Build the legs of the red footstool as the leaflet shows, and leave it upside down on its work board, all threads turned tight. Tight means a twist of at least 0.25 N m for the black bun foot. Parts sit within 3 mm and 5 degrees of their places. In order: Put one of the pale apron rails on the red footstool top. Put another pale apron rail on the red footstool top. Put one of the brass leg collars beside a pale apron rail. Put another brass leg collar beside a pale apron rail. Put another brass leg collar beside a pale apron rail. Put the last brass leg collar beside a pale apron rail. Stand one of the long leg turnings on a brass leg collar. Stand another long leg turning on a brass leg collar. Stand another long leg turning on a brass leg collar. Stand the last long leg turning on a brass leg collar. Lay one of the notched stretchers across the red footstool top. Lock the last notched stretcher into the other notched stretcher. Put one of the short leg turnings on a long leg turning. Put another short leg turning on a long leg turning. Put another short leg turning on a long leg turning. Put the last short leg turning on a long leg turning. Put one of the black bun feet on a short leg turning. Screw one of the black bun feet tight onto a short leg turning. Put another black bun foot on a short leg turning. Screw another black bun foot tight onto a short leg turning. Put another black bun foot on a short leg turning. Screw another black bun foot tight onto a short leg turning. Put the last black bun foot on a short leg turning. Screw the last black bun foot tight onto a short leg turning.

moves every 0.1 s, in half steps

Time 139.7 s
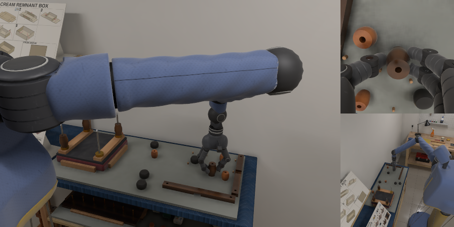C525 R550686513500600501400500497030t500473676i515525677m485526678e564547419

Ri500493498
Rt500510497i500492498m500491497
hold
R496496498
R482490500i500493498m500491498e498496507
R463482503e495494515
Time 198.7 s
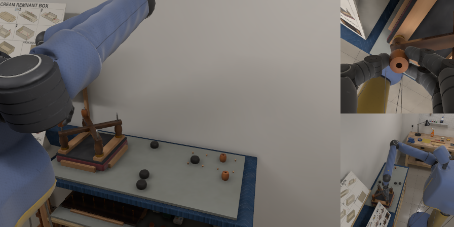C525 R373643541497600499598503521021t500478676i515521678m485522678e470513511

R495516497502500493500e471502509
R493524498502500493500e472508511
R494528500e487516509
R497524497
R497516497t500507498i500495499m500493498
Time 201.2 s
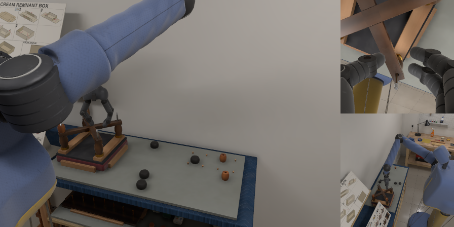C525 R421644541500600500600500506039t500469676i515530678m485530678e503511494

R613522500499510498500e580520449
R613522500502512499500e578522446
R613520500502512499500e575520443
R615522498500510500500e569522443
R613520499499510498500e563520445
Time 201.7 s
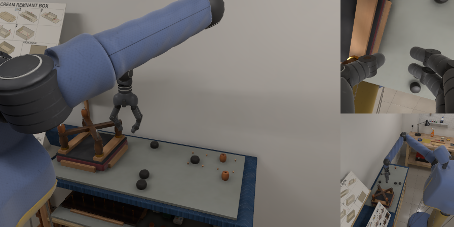C525 R454651541499600500600501496039t500469676i515530678m485530678e524515479

R613520500500510497500e556518446
R613522500502510499500e553520446
R613522500502512499500e551520445
R615520498502512499500e545518448
R613520500500510500500e546532447
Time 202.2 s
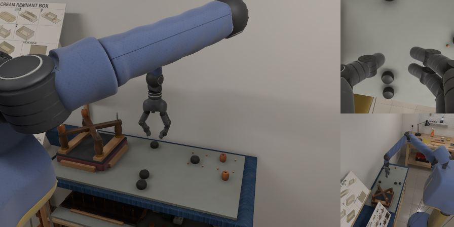C525 R487658541500600500599501485039t500469676i515530678m485530678e539520463

R613520500500510500500e549554447
R613522499500512497500e542550453
R613522499500512497500e531530460
R611520499502510499500e524524466
R613518500502510499500e521520469
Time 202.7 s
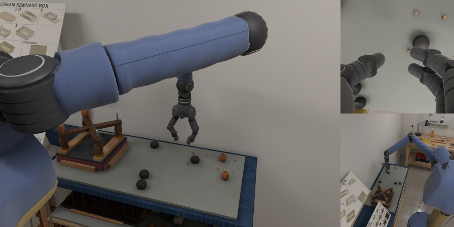C525 R519665541499600500597501475039t500469676i515530678m485530678e550529450

R613520499502510499500
R615520498502510499500
R613520499500512497500
R612520501500512497500e511540488
R605518502502510499500e509546492
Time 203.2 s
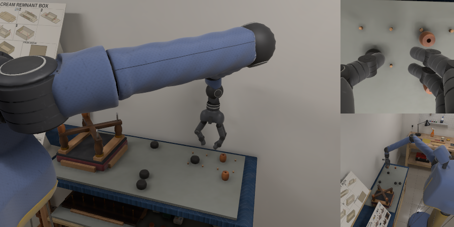C525 R552671541499600500594501465039t500469676i515530678m485530678e554536443

R594516498502508499500
R570510498500506497500
R541504499500504497500
R517498501
hold
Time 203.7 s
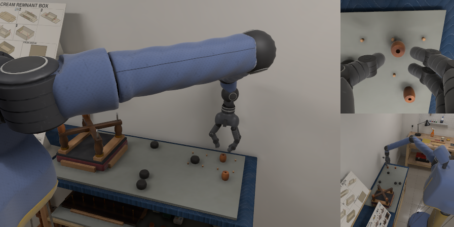C525 R566674541499600500592501461039t500469676i515530678m485530678e555541443

hold
R499510498
R499524498
R499538498
R499546498
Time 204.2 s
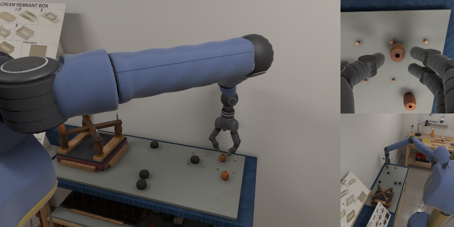C525 R567681542500600500592500461039t500469676i515530678m485530678e554544444

R496544498
R496536498t500504500i500496500m500496500
R497522500t500511500i500488500m500488500
R497514497t500505500i500497500m500496500
R496504498t500504499i500497499m500497499
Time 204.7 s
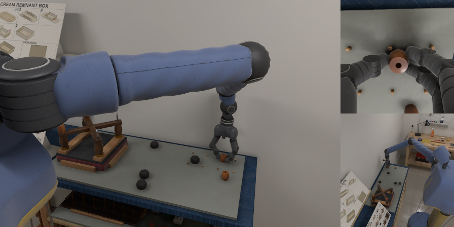C525 R567690541500600500592500461026t500475676i515523678m485524678e553549446

Rt500507498i500495498m500494498
Rt500511496i500491497m500490497
Rt500508497i500493498m500492498
Rt500506498i500495499m500494498
hold
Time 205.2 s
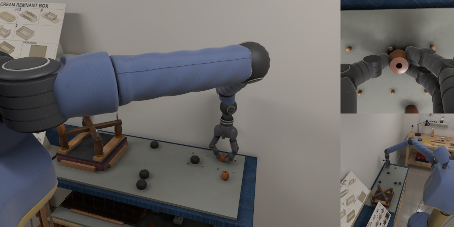C525 R567690542500600500592500461022t500477676i515521677m485522678e553549446

hold
hold
R499496498
hold
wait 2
R493476498
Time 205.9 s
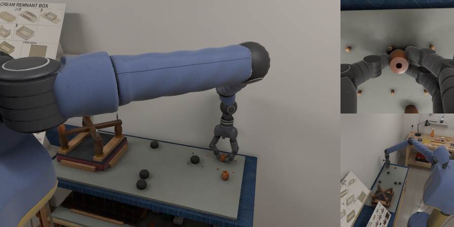C525 R567690542500600500592500461022t500477676i515521677m485522678e553549446

R486456499
R457444505
R425444512
R404448517t500507498e490474516
R390456516500500500500e485480526
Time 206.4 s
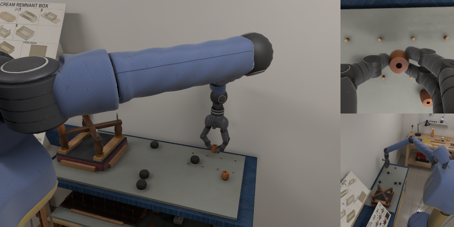C525 R552677544500600501592500461022t500477676i515521677m485522678e553542445

R385456520t500506498e482482531
R385458517t500507497i500494498m500493498
R385458517t500509497i500493498m500492498
R387456519t500510497m500491498
R387456519t500508498i500494498m500493498
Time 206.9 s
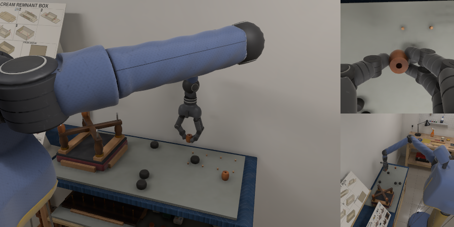C525 R521666550500600501592500461022t500477676i515521677m485522678e549536453

R384458519t500507498i500495498m500494498e467484550
R384458519500500500500t500506498e464478550
R387456519i500496499
R387456519t500507498i500495499
R387456519i500496499
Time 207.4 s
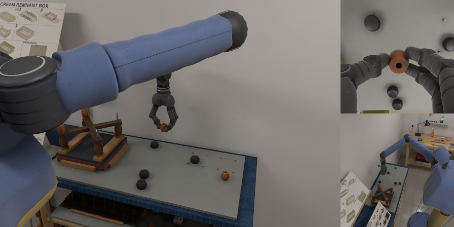C525 R490654555501600501592500461022t500477676i515521677m485522678e539530466

R385458517
R387458519e448480556
R385458517e433454561
R384456519500500500500e428450560
R387456519e429466556
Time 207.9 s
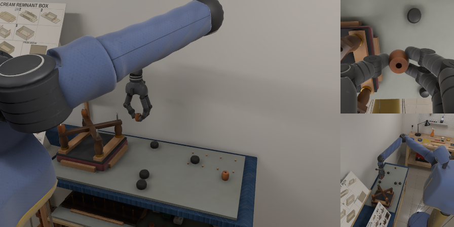C525 R458643561501600501592500461022t500477676i515521677m485522678e522520482

R389458519500502500500e431478552
R395460517
R407466515
R434486510
R461506504
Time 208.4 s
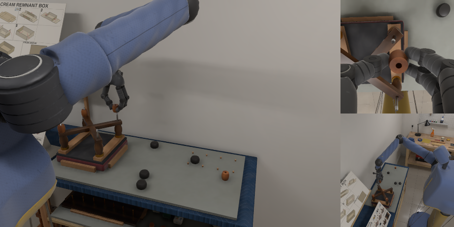C525 R433635565501600501592499460022t500477676i515521677m485522678e506515494

R484508500
hold
hold
R496496498
hold
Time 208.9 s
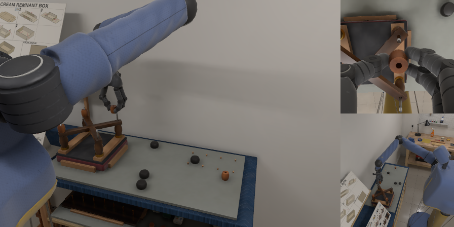C525 R431636566501600501592500460022t500477676i515521677m485522678e505516495

hold
R496500498
hold
hold
hold
R498498501
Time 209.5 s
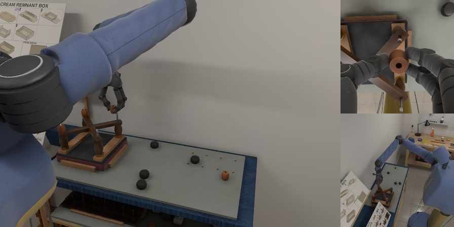C525 R431637566501600501592500460022t500477676i515521677m485522678e505516495

R501498504
R502500506501498502500
R501500507
R502498506501500502500
R501498507
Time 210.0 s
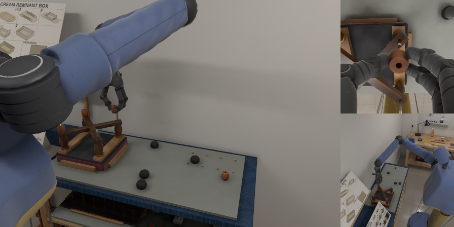C525 R432637568499600502592501461022t500477676i515521677m485522678e506517495

R501500507501500502500
R501500507
R502498506501500502500
R502498506
R502500506500500503500
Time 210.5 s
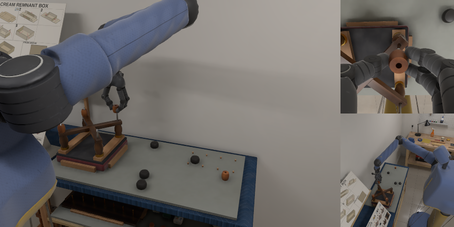C525 R433637570498600502592503461022t500477676i515521677m485522678e506518494

R501502507
R500504506
R498506501
R497508497
R497508497
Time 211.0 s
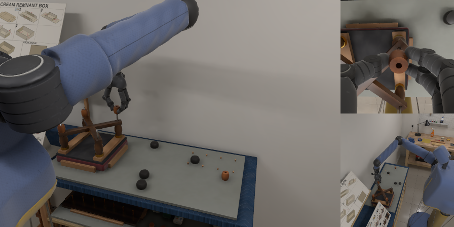C525 R434640571497600502592504461022t500477676i515521677m485522678e507520495

R499506498
R499506498
R497508497
R497508497
R497506497
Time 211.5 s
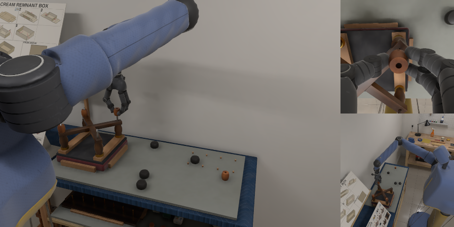C525 R434642571497600502592504461022t500477676i515521677m485522678e507521495

hold
hold
hold
R496506498500500497500
R494514500499500493500t500508497i500494498
R494524500498500494500t500507498i500495499m500495499
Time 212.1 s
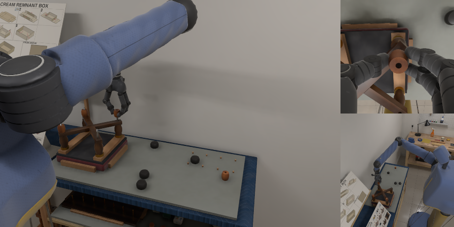C525 R434645571499600502592501461022t500477676i515521677m485522678e505522497

R494528500497500497500
R497522500
R499514498t500505499i500496499m500496499
R497508497t500502499i500499499m500498499
Rt500499500i500501500m500501500
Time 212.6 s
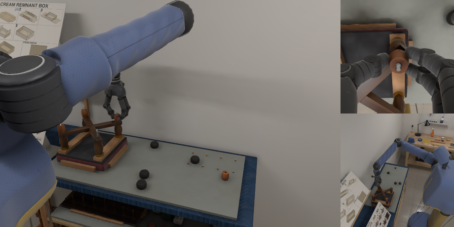C525 R433651572500600500592500461023t500477676i515521678m485523678e503526498

Rt500498500i500502500m500502500
Rt500497500i500503500m500503500
Rt500496500i500505500m500504500
Rt500494500i500506500m500506500
Ri500505500m500504500
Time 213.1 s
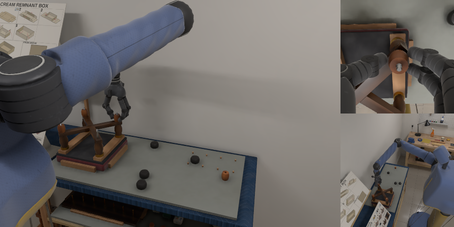C525 R433651572500600500592500461033t500471677i515527678m485528678e503526499

hold
R497494497
R499480498
R500460497e500476494
R513434491
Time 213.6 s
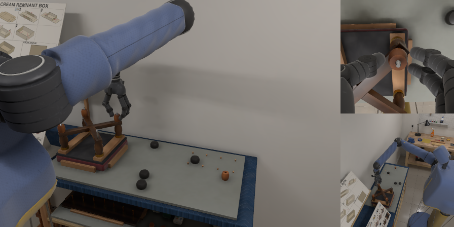C525 R434647571500600501592500461038t500469677i515530678m485530678e504523498

R531420481
R561444466
R588478452
R600510447
R599526449e569510440
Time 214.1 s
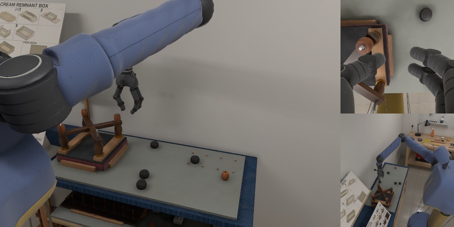C525 R453636562500600501592500461039t500469677i515530678m485530678e520516483

R596532449
R594530447
R594532447
R597532447
R597530447e556522433
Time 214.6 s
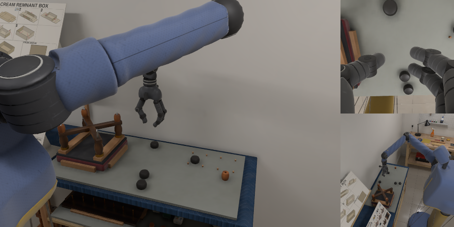C525 R478645549500600501592500461039t500469677i515530678m485530678e538521464

R597530447e553520430
R597530447e552522426
R597532447e548524427
R596530449e543524428
R596530449e541526428
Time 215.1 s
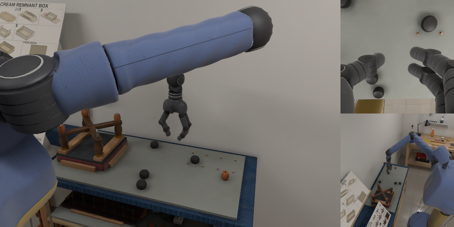C525 R509656533500600501592500461039t500469677i515530678m485530678e552527443

R597532447e536524429
R597532447500500500500e533524429
R597530447
R597530450e531548428
R596532449
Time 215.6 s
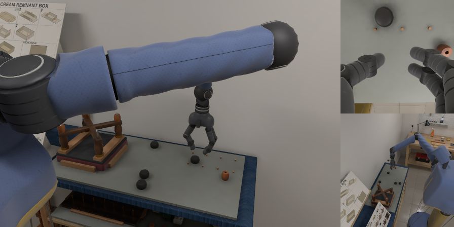C525 R537665519500600501592501461039t500469677i515530678m485530678e562535423

R597532447
R590528451
R577524457
R558516469
R535508480
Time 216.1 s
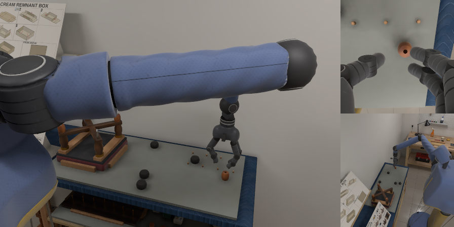C525 R561674507500600501592501461039t500469677i515530678m485530678e566541408

R515502490
hold
hold
hold
R499510498
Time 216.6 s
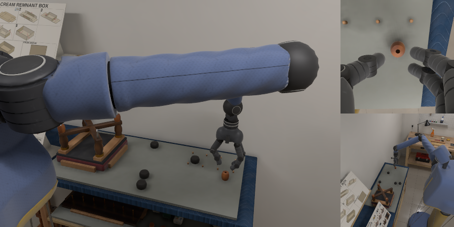C525 R563674506500600501592500461039t500469677i515530678m485530678e566542407

R499524498
R499538498e497512518
R497544500
R496542498
R496534498t500504500i500496500m500495500
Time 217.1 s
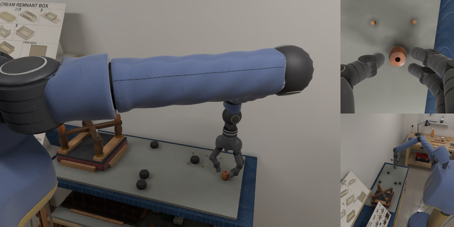C525 R563685506500600500592500461039t500469677i515530678m485530678e566545411

R497524497t500512500i500489500m500488500
R497514497t500501500i500499500m500498500
R499504498t500505498i500496499m500495498
R497498500t500502499i500499500m500498499
Rt500508499i500494499m500494499
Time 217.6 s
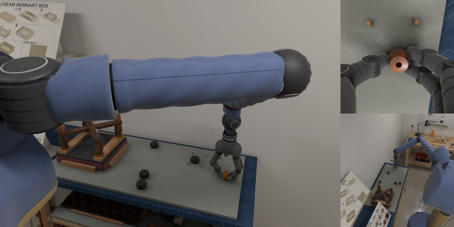C525 R563690506500600501592500461025t500476676i515524678m485522677e565547412

Rt500511497i500492498m500491498
Rt500512496i500491497m500490497
hold
R496496498
R482490500
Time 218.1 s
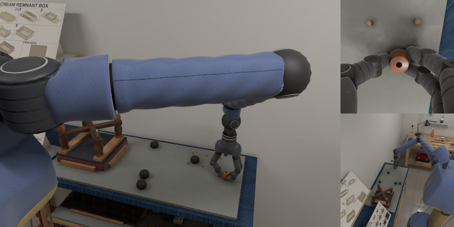C525 R563690506500600501592500461022t500478676i515523678m485521678e565547412

R462482502
R436472505
R414466508
R399460508e496506517
R392456509
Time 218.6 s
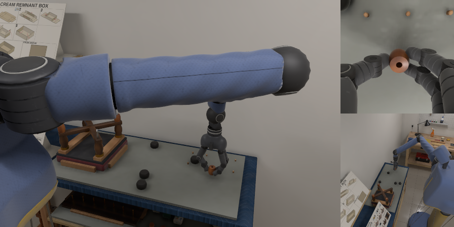C525 R544682508501600501592500461022t500478676i515523678m485521678e565546413

R392456509
R390456511
R392456509
R392456509e485484547
R394458510e482478553
